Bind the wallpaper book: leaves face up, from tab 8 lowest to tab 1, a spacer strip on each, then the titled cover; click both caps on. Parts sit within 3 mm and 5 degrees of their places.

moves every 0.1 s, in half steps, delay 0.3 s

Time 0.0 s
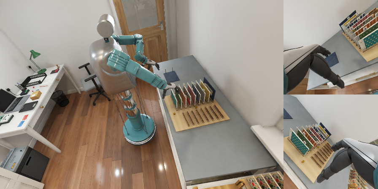C543 R518687432500600500595500531096t515488623i521606624m504606625e454584401 L489701539500600500405500469096t515512623i521394624m504394625e461643603

hold
L504500506499500502500
L511498514497502503500
L525494531493502506500
L540492552491504509500
L556490574488506512500
L569488594483508512500e457468584
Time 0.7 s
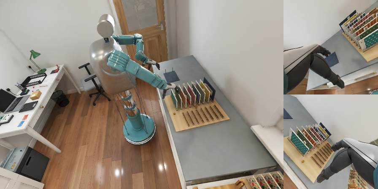C543 R518687432500600500595500531096t515488623i521606624m504606625e454584401 L491701542498600498405497470096t515512623i521394624m504394625e459642607

L576488608480510510500e452466579
L578488613478510510500e450476570
L574492618478510505500e452488557
L569494618478510499500
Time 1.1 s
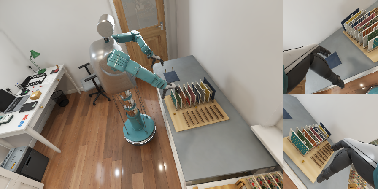C543 R518687432500600500595500531096t515488623i521606624m504606625e454584401 L505699560488598487404486476096t515512623i521394624m504394625e451636624

L561496616479510493500
L552500612481510489500
L545502607482508487500
L539504602485506484500
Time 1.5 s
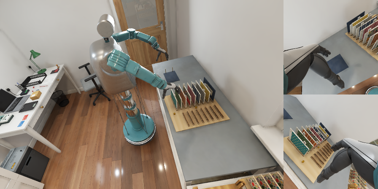C543 R518687432500600500595500531096t515488623i521606624m504606625e454584401 L519697583486595473403482486096t515512623i521394624m504394625e442634634

L533504597487504481500
L528504592488502479500
L524504586490502480500
L521504578491502481500
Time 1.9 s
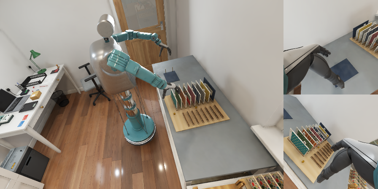C543 R518687432500600500595500531096t515488623i521606624m504606625e454584401 L528698605494592462401491493096t515512623i521394624m504394625e436639637

L516504560492500483500
L510504540494500489500
L505502522
hold
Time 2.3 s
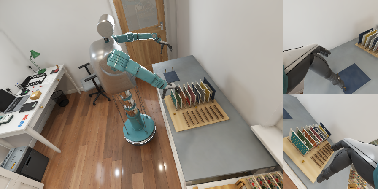C543 R518687432500600500595500531096t515488623i521606624m504606625e454584401 L533698621507589455400504493096t515512623i521394624m504394625e435644635

hold
hold
hold
hold
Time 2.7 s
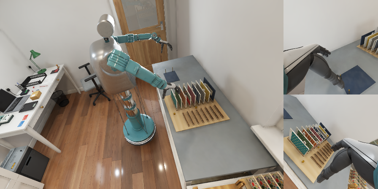C543 R518687432500600500595500531096t515488623i521606624m504606625e454584401 L534698624508588454400506494096t515512623i521394624m504394625e436645634

R500506500 L500506500
R500516500e497518497 L500516500e498524499
R500526500e497530497 L500526500e496544498
R500536500e496538498 L500536500e496556500
R500542500e497546497 L500544500e498558499
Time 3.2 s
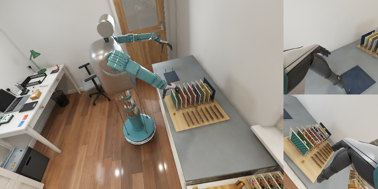C543 R518688432500600500595500531096t515488623i521606624m504606625e454586401 L534700624509588454400506494096t515512623i521394624m504394625e436647634

R500552500e499556493 L500554500e499564497
R502554501e500560491 L500556500e500564496
R500550500e500552496 L500550500e498558499
R500544500e499546497 L500544500e499552502
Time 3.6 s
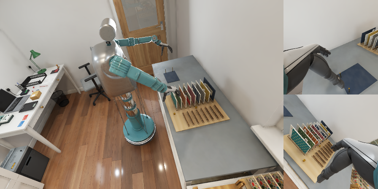C543 R518698432500600500595500531096t515488623i521606624m504606625e454596400 L533709624508588454400506494096t515512623i521394624m504394625e436660634

R500542500e499544497 L500542500e499552502
R500540500e498542499 L500542500e498550504
R500542500e500542500 L500542500e498550504
R500540500e500542500 L499540502e498550504
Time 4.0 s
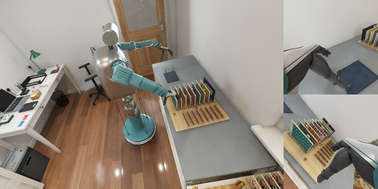C543 R518708432500600500595500531096t515488623i521606624m504606625e453606399 L533719624508588454400506494096t515512623i521394624m504394625e435671634

R500540500e500542500 L500540500e498548504
R500542500e500544500 L500542500e501550503
R500542500499500502500e500542500 L500542500e500550504
R500540500e499540502 L500540500e500550504
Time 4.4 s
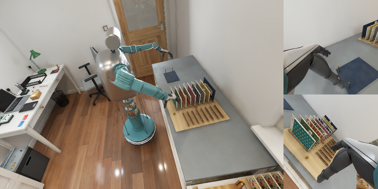C543 R518716432500600500595500531096t515488623i521606624m504606625e453615399 L533728624508588454400506494096t515512623i521394624m504394625e435682634

R500540500e497542501 L500542500e500550504
R500542500e498544499 L500544500e500552504
R500544500e500544500 L501544498e500552504
R500542500e499542502 L500542500e500550504
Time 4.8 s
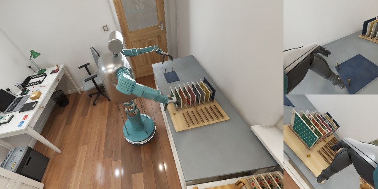C543 R518725432499600500595501531096t515488623i521606624m504606625e453624399 L533737624508588454400506494096t515512623i521394624m504394625e435693635

R500540500e499540502 L500540500e500550504
R500540500e499542502 L500540500e500550504
R500540500e497542501 L500540500e499550506
R500540500e497542501 L500540500e499552506
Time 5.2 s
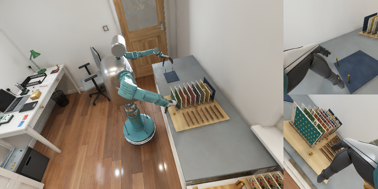C543 R518734432499600500595501531096t515488623i521606624m504606625e453633399 L534746624508588454400506494096t515512623i521394624m504394625e434703636

R500542500e497542503 L500540500e498554504
R500538500e497538505 L500536500e499554506
R500530500501500498500e496528509 L500528500e498550508
R500518500e495520506 L500518500e498536504
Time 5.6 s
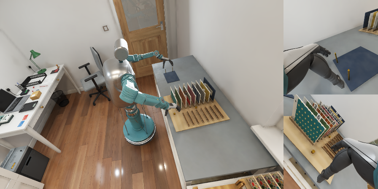C543 R518743432499600500595501531096t515488623i521606624m504606625e452642399 L534754624508588454400506494096t515512623i521394624m504394625e434714637

R498508499 Le499520497
hold
hold
L500502500
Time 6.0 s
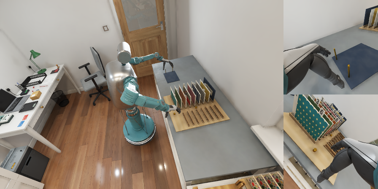C543 R518747432500600500595500531096t515488623i521606624m504606625e451646400 L534758624509588454400506493096t515512623i521394624m504394625e434722638

hold
hold
L505528498
L509552495501500498500
L507550494
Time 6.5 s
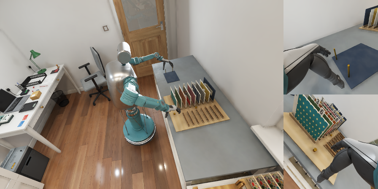C543 R518747432500600500595500531096t515488623i521606624m504606625e451646400 L533758624508588454400506494096t515512623i521394624m504394625e434722638

L503530497
L502516492500500500500
L501508483
L498504475500498500500
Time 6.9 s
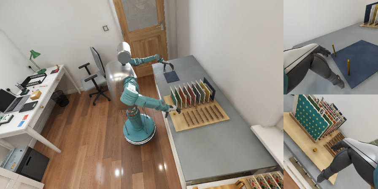C543 R518747432500600500595500531096t515488623i521606624m504606625e451646400 L535766623509588454400507494096t515512623i521394624m504394625e435725635

L496502472500494500500
L489502466500490500500
L485502456500486500500
L483502441500482500500
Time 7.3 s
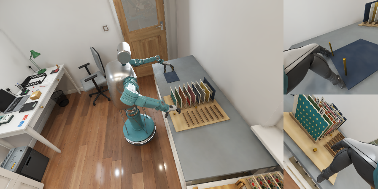C543 R518747432500600500595500531096t515488623i521606624m504606625e451646400 L535768619510588454401507493096t515512623i521394624m504394625e434727634

L482502425500478500500
L483502413498474499500
L485502407498472499500
L490502412500472500500
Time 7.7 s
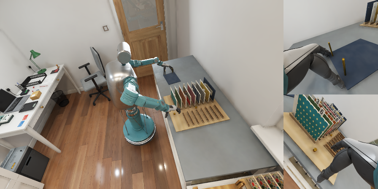C543 R518747432500600500595500531096t515488623i521606624m504606625e451647400 L532768609515589456402507481096t515512623i521394624m504394625e428731633

L496500419500474500500
L501500432500478500500
L502500448500484500500
L502500463500488500500
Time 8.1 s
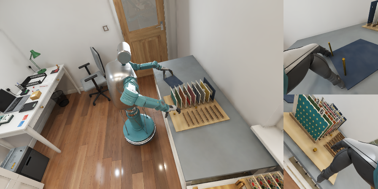C543 R518747432500600500595500531096t515488623i521606624m504606625e451647400 L529768590523588459408507463096t515512623i521394624m504394625e427741623

L501500474500492500500
L500500485
hold
L498500504
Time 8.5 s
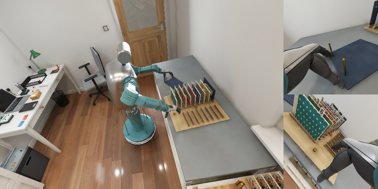C543 R518747432500600500595500531096t515488623i521606624m504606625e451647400 L530768580528588462412507452096t515512623i521394624m504394625e429745615

L495496511
L491486516
L488480516
L492484512
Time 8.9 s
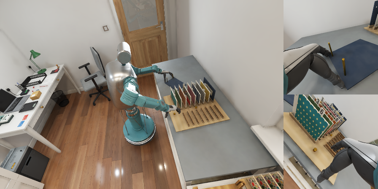C543 R518747432500600500595500531096t515488623i521606624m504606625e451647400 L530768580528588462413507451096t515512623i521394624m504393625e429745615

hold
hold
hold
L495492497499498497500t500495501i500505501m500506500
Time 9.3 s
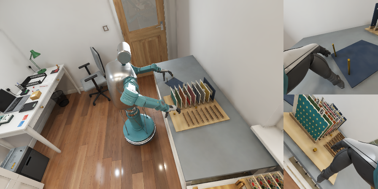C543 R518747432500600500595500531096t515488623i521606624m504606625e451647400 L528765582528588462413507452096t515512623i521394624m504394625e428744617

L487480494499494493500t500489501i500511501m500511500
L478464485498488486500t500489501i500512501m500512500
L470450475496482480500t500488500i500512500m500512500e473518481
L467442461492480474500t500488500i500511500m500512500
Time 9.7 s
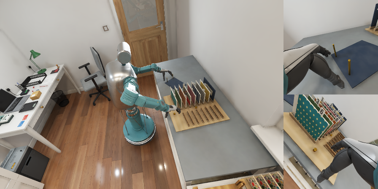C543 R518747432500600500595500531096t515488623i521606624m504606625e451647400 L527763582530588462413508451096t515510624i521397625m504396625e426745617

L471442447489480466500t500487500i500511500m500512500
L483456437486484463500t500487500i500511500m500512500
L497474430484490464500t500488500i500512500m500512500
L515496421482502463500t500490500i500512500m500512500e470522436
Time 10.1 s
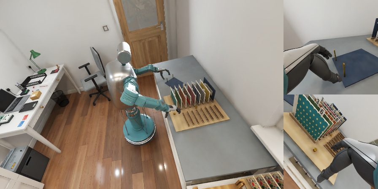C543 R518747432500600500595500531096t515488623i521606624m504606625e451647400 L522752576548580463423519440067t515495624i521413626m504412625e420750610

L529512414479510459500t500491500i500512500m500512500e481514456
L538522414476522462500t500491500i500506500m500505500e499506478
L545526417473532468500t500498500i500505500m500505500e516502483
L550526424474540479500t500497500e543492498
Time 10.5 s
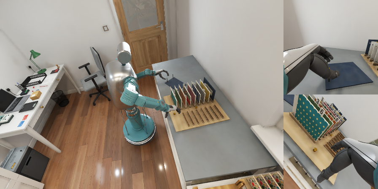C543 R518747432500600500595500531096t515488623i521606624m504606625e451647400 L523747560569559457432531433039t515481624i521427626m504427625e414755597

L550520430478544490500t500498499i500503499m500502499e567482518
L549506437481546502500t501485496i500510497m500505498
L546496438487544514500t500499500i500501500m500501500
L544486439497538525500t501491498i500506498m500503499
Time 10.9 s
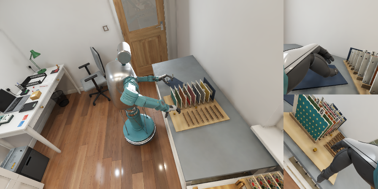C543 R518747432500600500595500531096t515488623i521606624m504606625e451647400 L533751542565536433424534444028t515476624i521434626m504433625e422754596

L539480439503534532500t499505502i500494501m500498501
L532478444506528534500i500496501
L526482453510520531500
L519490463508512521500
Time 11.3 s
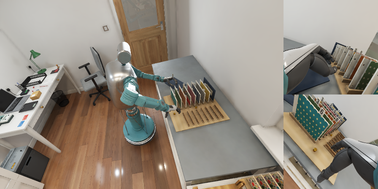C543 R518747432500600500595500531096t515488623i521606624m504606625e451647400 L541750527538535414408521467016t516468623i521439624m504436624e447739607

L513498473505506513500t500501500
L506502487
hold
hold
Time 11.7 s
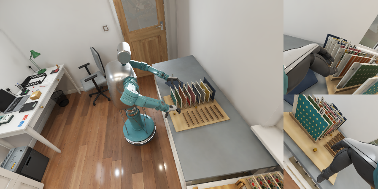C543 R518747432500600500595500531096t515488623i521606624m504606625e451647400 L545747517519544412402504480024t515472624i521434625m504434625e462724607

hold
L502504486t500495500i500505500m500504500e508496488
L505510469e512500475
L508514464i500505500m500505500e510506465
L506516468t500496500i500506500m500505500e505510465
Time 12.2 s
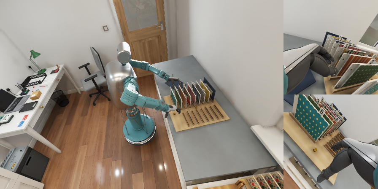C543 R518747432500600500595500531096t515488623i521606624m504606625e451647400 L545747516518545413402503481024t515472624i521434625m504434625e463723606

L504512478t500496500i500505500m500505500e503508475
L501506487i500506500m500505500e500506485
L502502496t500496500i500506500m500505500e501502494
L501500498t500496500i500506500m500505500e501500498
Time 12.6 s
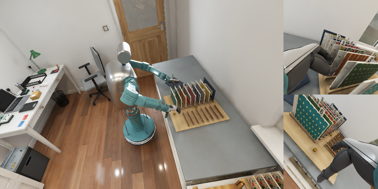C543 R518747432500600500595500531096t515488623i521606624m504606625e451647400 L546750509518545413402503481012t515467624i521441626m504440625e465724599

Lt500496500m500505500
Lt500496500m500505500
Lt501486495i499511496m500504498
Lt504472486i498520490m501508495
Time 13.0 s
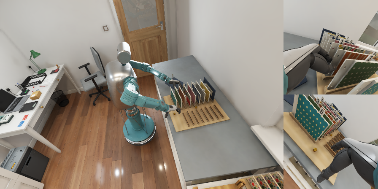C543 R518747432500600500595500531096t515488623i521606624m504606625e451647400 L547751508518545413402503481002t515463624i521447626m504446625e465725598

Lt506461477i497528484m501512492
Li497527484
Li497528484m500513493
L500494500
L502482501
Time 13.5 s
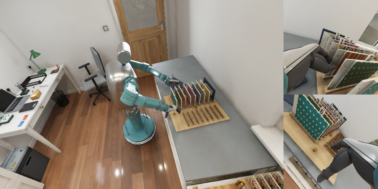C543 R518747432500600500595500531096t515488623i521606624m504606625e451647400 L547751508518545413402503481000t515460624i521449626m506448625e465725598

L502460501
L502436501
L501418503
L499412506499500502500
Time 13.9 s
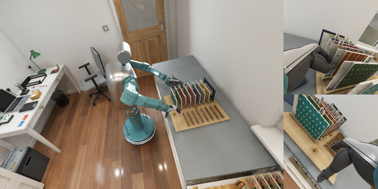C543 R518747432500600500595500531096t515488623i521606624m504606625e451647400 L547747508519545413402503481000t515460624i521449626m506448625e466723599

L498416514494500508500
L496426527491498516500e514444537
L493438548488496525500
L491446566484492535500
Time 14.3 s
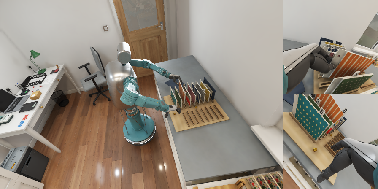C543 R518747432500600500595500531096t515488623i521606624m504606625e451647400 L547730510518545412402500480000t515460623i521449626m506448625e469714604

L489454581478490543500
L486466588476490548500
L483480594477490551500e471466564
L483494594478490552500e467476557
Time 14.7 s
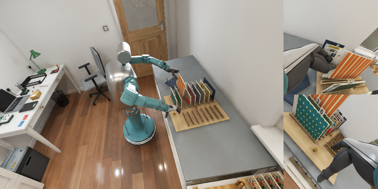C543 R518747432500600500595500531096t515488623i521606624m504606625e451647400 L545718522513538408406475476000t515460623i521449626m506448625e469703616

L483506594478492552500e467490548
L481518593480492553500
L480528590480492553500
L480538586482492553500
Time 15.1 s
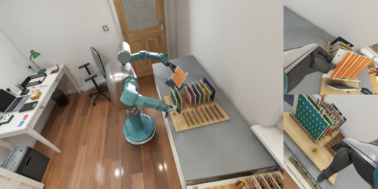C543 R518747432500600500595500531096t515488623i521606624m504606625e451647400 L541715542508526404424439477000t515460623i521449626m506448625e462699628

L480550581482492553500
L481562575482492553500
L483572565484492550500
L485574552486492544500
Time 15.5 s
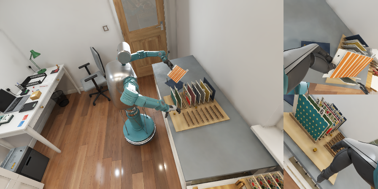C543 R518747432500600500595500531096t515488623i521606624m504606625e451647400 L537722560507516401455412483000t515460623i521449626m506448625e456701634

L488572541490494537500
L492566532490494531500
L495558524493496525500
L496550518494496517500
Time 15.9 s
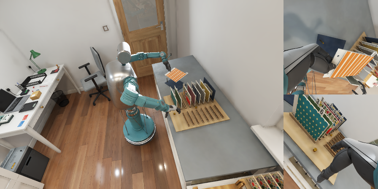C543 R518747432500600500595500531096t515488623i521606624m504606625e451647400 L534737572508508401487401491000t515460624i521449626m506448625e454707633

L498540510497498512500e503508488
L497526505e503502495
L499514502
hold
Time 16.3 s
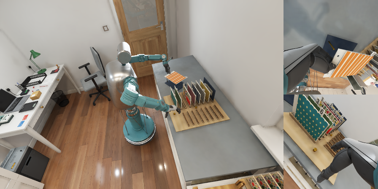C543 R518747432500600500595500531096t515488623i521606624m504606625e451647400 L533748576510504401501400496000t515460624i521449626m506448625e455710630

hold
hold
hold
hold
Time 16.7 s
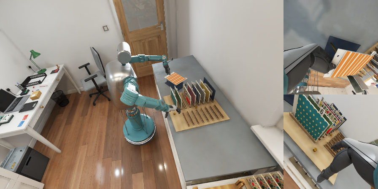C543 R518747432500600500595500531096t515488623i521606624m504606625e451647400 L533750576510505401502400496000t515460624i521449626m506448625e456710629

L500500500502498501500
L502500501507498503500
L502500501510500507500
L502500501510500507500
L502502501510498507500
L502500501513498506500
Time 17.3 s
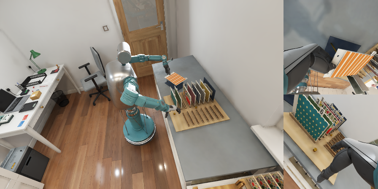C543 R518747432500600500595500531096t515488623i521606624m504606625e451647400 L533750576511508401504400492000t515460624i521449626m506448625e456709629

L503504499509500504500
L501508498
L500510500
L500510500500500500500
